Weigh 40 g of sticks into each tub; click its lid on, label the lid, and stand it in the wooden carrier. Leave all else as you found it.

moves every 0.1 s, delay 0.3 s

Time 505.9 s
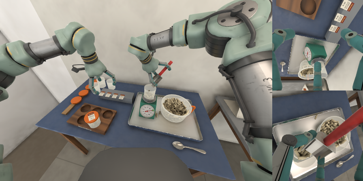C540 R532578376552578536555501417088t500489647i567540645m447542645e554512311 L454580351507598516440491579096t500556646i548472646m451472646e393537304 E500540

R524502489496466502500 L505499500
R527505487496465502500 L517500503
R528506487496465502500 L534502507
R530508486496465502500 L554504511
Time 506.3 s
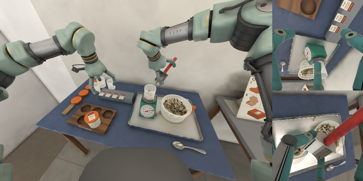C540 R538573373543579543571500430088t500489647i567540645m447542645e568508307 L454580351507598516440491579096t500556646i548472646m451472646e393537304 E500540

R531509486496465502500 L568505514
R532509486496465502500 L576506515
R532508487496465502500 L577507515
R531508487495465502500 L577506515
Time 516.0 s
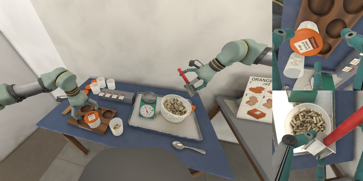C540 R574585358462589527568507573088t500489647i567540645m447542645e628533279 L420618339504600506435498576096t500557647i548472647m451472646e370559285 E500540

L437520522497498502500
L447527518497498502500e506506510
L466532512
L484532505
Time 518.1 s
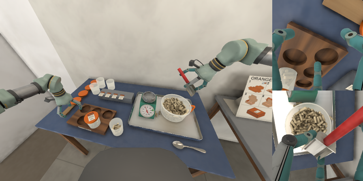C540 R573585358462588527568507573088t500489647i567540645m447542645e627533280 L384635352500600500433500574096t500557647i548472647m451472646e368564283 E500540

B511563456
B511561457
B510554461
B507544468
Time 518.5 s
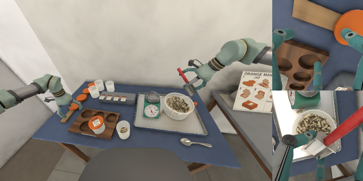C540 R573585359463589527568506573088t500489647i567540645m447542645e631533281 L385636352501600500432501574096t500557647i548472647m451472646e372564281 E500540

B505531477
B502516488
hold
hold
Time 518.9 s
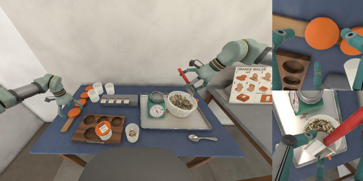C540 R575585358463589527568506573088t500489647i567540645m447542645e630533279 L386636352501600499433501574096t500557647i548472647m451472646e371564284 E500540

hold
hold
hold
hold
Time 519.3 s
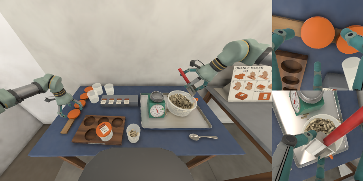C540 R575585358462588527568507573088t500489647i567540645m447542645e628533279 L385635352500600500433500574096t500557647i548472647m451472646e369564284 E500540

hold
hold
hold
L500509498
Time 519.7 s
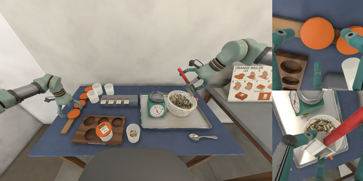C540 R574585358463589527568507573088t500489647i567540645m447542645e629533279 L385636352501600500433501574096t500557647i548472647m451472646e370564284 E500540

L498520497
L498527497
L498525498
L500516499501499501500
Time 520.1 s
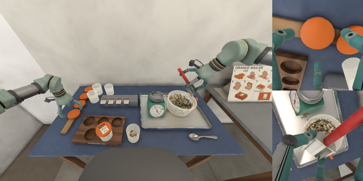C540 R574585358462589527568507573088t500489647i567540645m447542645e628533279 L385637352501600500433501574096t500557647i548472647m451472646e369564284 E500540

hold
hold
L500498499500500500500
hold
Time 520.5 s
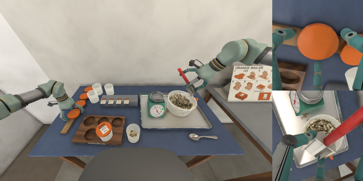C540 R574585358463589527568507573088t500489647i567540645m447542645e629533279 L384645351500600500432500573096t500557647i548472647m451472646e370568284 E500540

hold
Lt500495500i496502500m504502500
Lt500487500i490506500m511506500
Li490506500
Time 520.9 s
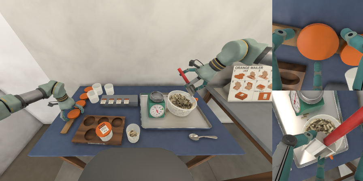C540 R574585358462589527568507573088t500489647i567540645m447542645e629533279 L384645351500600500432500573096t500557647i548472647m451472646e370568284 E500540

Lt500489500i490506500m511506500
Lt500499500i496502500m504502500
Lt500492499i487508498m512507498
L500499498t500484497i478513495m521512495
Lt500482496i477514494m523513494
L500497498
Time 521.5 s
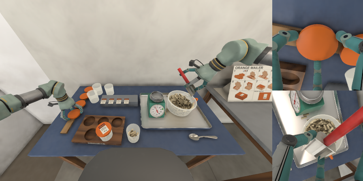C540 R574585358462589527568507573088t500489647i567540645m447542645e629533279 L384645351500600500432500573080t500548647i542476647m459476647e370568284 E500540

L500483499
L501466499m521513495
L504446498
L512438495
L528442489500502500500
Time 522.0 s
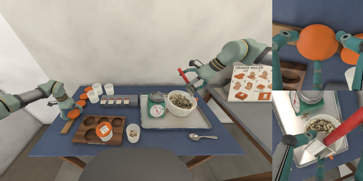C540 R574585358462589527568507573088t500489647i567540645m447542645e629533279 L384643351500600500432500573078t500546647i541476647m460477646e370568284 E500540

L545456483500503500500
L560473477500504500500
L567485475500504500500
L570493474499504500500
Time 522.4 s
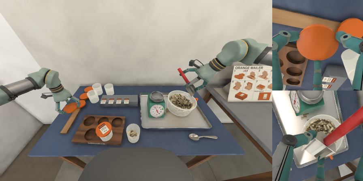C540 R574585358462589527568507573088t500489647i567540645m447542645e629533279 L390624349500600500433500574078t500547646i541476646m460477646e368560282 E500540

L570495474499504499500
L570496474499503499500
L570495474500504499500e522498528
L570495474500504500500
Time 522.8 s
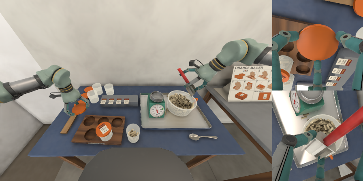C540 R574585358462589527568507573088t500489647i567540645m447542645e628533279 L412619342499600500436499577078t500547646i541476646m460477646e369557284 E500540

L570495474500504500500
L569495474500504499500
L569495474500504499500
L569495474500504499500
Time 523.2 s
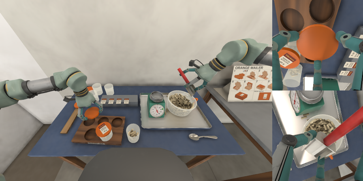C540 R574585358462589527568507573088t500489647i567540645m447542645e628533279 L433618334500600500439499580077t500547646i541476646m460477646e376557292 E500540

L569495473499504500500
L569495473499504500500
L569495473499504499500
L570496474500504499500
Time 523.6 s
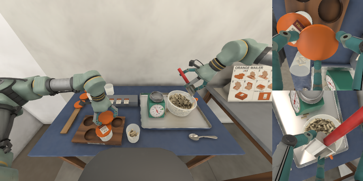C540 R574585358462589527568507573088t500489647i567540645m447542645e628533279 L459616325500600501444499583077t500547646i541476646m460477646e389557305 E500540

L566498475500504499500
L553504480
L535510486
L517510492
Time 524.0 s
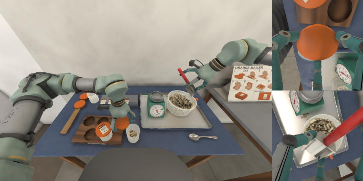C540 R574585358462589527568507573088t500489647i567540645m447542645e628533279 L483615316500600500447500585077t500547646i541476646m460477646e410558318 E500540

hold
hold
hold
hold
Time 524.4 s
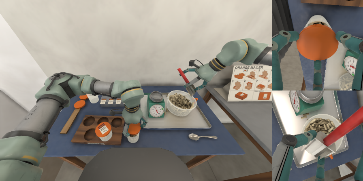C540 R574585358462589527568507573088t500489647i567540645m447542645e628533279 L495618311500600500449500586077t500547646i541476646m460477646e426561323 E500540

hold
hold
hold
L498499500
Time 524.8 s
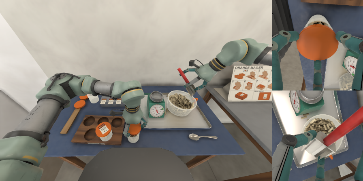C540 R574585358462589527568507573088t500489647i567540645m447542645e628533279 L495618311500600500449500586077t500547646i541476646m460477646e426561323 E500540

hold
hold
hold
L498511498501500501500i479515495m521513495
L498522498
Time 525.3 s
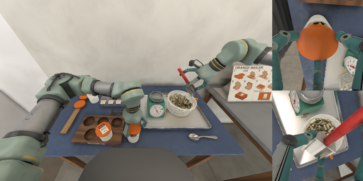C540 R574585358462589527568507573088t500489647i567540645m447542645e628533279 L495618312500600500449500586077t500547646i541476646m460477646e426561323 E500540

L498526498
L499519499
L499512499
L499510499
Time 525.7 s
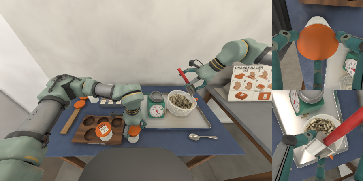C540 R574585358462589527568507573088t500489647i567540645m447542645e628533279 L495623312499600500449499586078t500547646i541477647m460477646e426563323 E500540

L499509498
L499510498
Li478513495
L498509499
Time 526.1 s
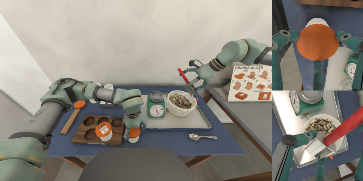C540 R574585358462589527568507573088t500489647i567540645m447542645e628533279 L495628312499600501449499586078t500547646i542477646m460477646e426567322 E500540

hold
Li477512494m521511495
hold
hold
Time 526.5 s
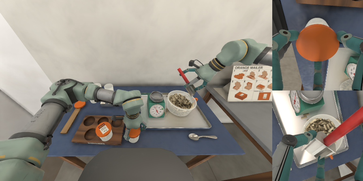C540 R574585359462589527568507573088t500489647i567540645m447542645e628533280 L495629312500600501449499586077t500547646i542477646m460478646e426568323 E500540

L498501498t500490499i486508498m513507498
L498497498t500498500i497502500m502501500
L498496498t500501500i501500500m499500500
L499494498t500503500i502499500m498499500
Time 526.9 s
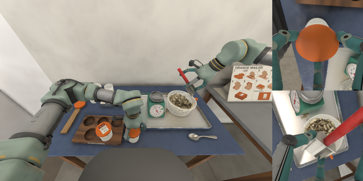C540 R574585359462589527568507573088t500489647i567540645m447542645e628533280 L495629312500600501449499586077t500547646i542477646m460478646e426568323 E500540

L499484498t500504500i503499500m498499500
L499473498t500505500i504497500m495497500
L499474499
Li502498500
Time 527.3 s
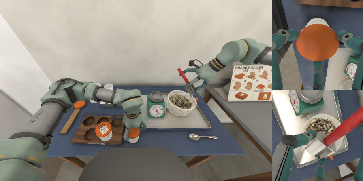C540 R574585358462589527568507573088t500489647i567540645m447542645e628533279 L495628311499600501449499586083t500550646i544476646m458477646e426567322 E500540

hold
Lm499499501
L499499499
L499497499t500495500i496502500m505502500
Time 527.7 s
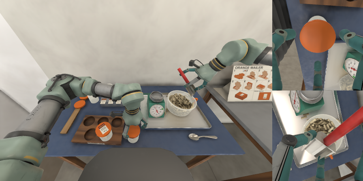C540 R574585358462589527568507573088t500489647i567540645m447542645e628533279 L495621312499600501449499586091t500554646i547473646m454474646e426563323 E500540

L498488504t500488500i489506500m511506500
L496481512502501500500t500488500
L491487527508505503500t500488500i489506500m511506500
L487501540515511505500t500489500i490506500m510506500
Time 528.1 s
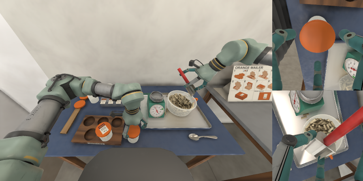C540 R574585358462589527568507573088t500489647i567540645m447542645e628533279 L495620312499600501449499586088t500552646i546474646m455474646e426562323 E500540

L484515550520514507500t500489500i490506500m510506500
L483522555521515507500t500497499i496502499m505502499
L482524557520514506500t500487496i483509494m517510494
L482525558520514506500t500499500i498501500m501501500
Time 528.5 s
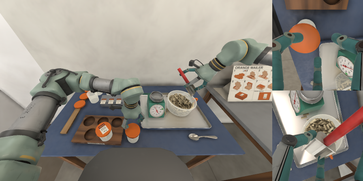C540 R574585358462589527568507573088t500489647i567540645m447542645e628533279 L492618322496599511456489589058t500537646i533481646m468481647e425557322 E500540

L482525557520514506500t500488497i486508495m514508495
L482525556520514506500t500503502i504498503m495497503
L483523550518512506500t500495499i494504499m507504498
L486519542515510505500t500505502i507496503m493496503
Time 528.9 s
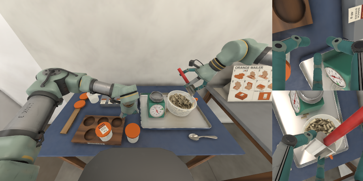C540 R574585358462589527568507573088t500489647i567540645m447542645e628533279 L486626342493594534473465590037t500528645i523487644m478487644e422555322 E500540

L491512526510506503500t500503502i505497502
L496505512
Lt500502501
hold
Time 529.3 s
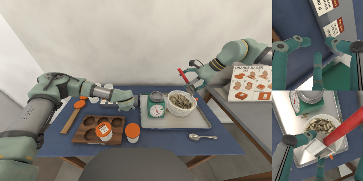C540 R574585358462589527568507573088t500489647i567540645m447542645e628533279 L481634359492584553488446584035t500527645i522488645m479488645e420560321 E500540

hold
hold
L499501507
L498504515500500499500
L497505520
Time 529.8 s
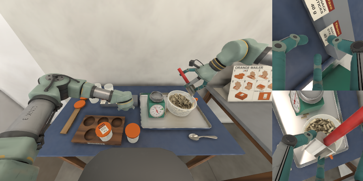C540 R574585358462589527568507573088t500489647i567540645m447542645e628533279 L481635361493583555489444582044t500530647i526485647m474485646e419561321 E500540

L497504518
L497502511
hold
hold
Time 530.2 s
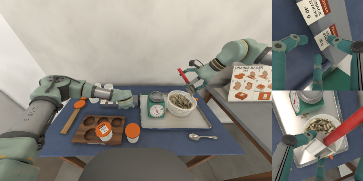C540 R574585358462589527568507573088t500489647i567540645m447542645e628533279 L480636366493583555489444582044t500530647i526485647m474485646e419563321 E500540

hold
Lt500495500i496502500m503502500
Lm504502500
Lt500495500i496502500
Lt500495500i496502500m504502500
